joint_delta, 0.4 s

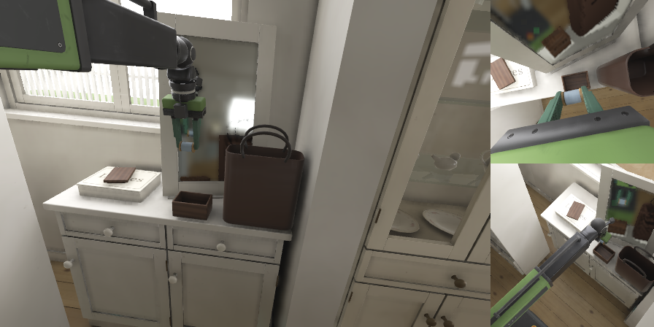R joints 4 225 1 -79 -6, 843 -47 255, 19 0 -98, 3 -100 0, 43. Torso joints 695. Camera 179 -276 471, 93 7 -36, 10 -99 8

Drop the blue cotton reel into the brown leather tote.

R552471574607393490
